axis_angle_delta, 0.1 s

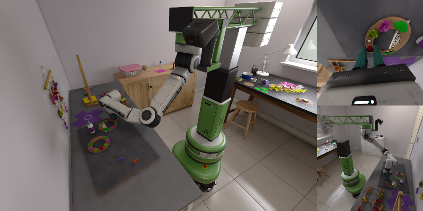R 690 -366 56, 5 -31 -95, 99 15 0, 21. Base. Camera 945 530 727, -51 -66 -55, -79 62 -2

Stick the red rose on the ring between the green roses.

position: 0.0 0.0 -0.3; gripper: 2.0
base: 0.0 0.0 0.0
